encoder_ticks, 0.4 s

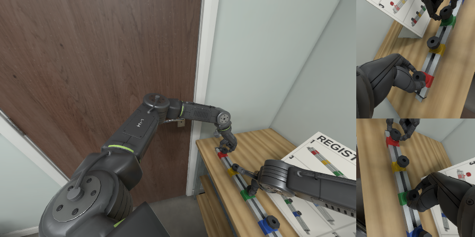R joints 106 13 -121 106 69 -59 95, 473 21 57, -19 -2 -98, 97 12 -19, 16, tips 13 20 104, 12 59 105, 5 38 53, -8 35 48, -18 35 43. L joints 94 42 -109 80 110 -51 -33, 581 190 58, -8 18 -98, -45 87 19, 15, tips 17 -20 104, 12 -59 105, 6 -38 53, -9 -35 47, -18 -35 43. Torso joints 680. Base. Camera 116 63 547, 58 59 -57, 71 -70 0
3258,2191,674,3254,2836,1378,3131,16,13,20,104,12,59,105,5,38,53,-8,35,48,-18,35,43,3120,2521,803,2955,3300,1463,1674,15,17,-20,104,12,-59,105,6,-38,53,-9,-35,47,-18,-35,43,680,0,0,2048

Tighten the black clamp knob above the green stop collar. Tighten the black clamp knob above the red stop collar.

3274,2075,659,3161,3007,1197,3570,2,13,29,102,13,50,103,5,38,53,-8,35,47,-18,35,43,3061,2421,876,2744,3450,1194,1048,1,16,-26,103,13,-52,104,6,-38,53,-9,-36,47,-18,-34,43,680,0,0,2048
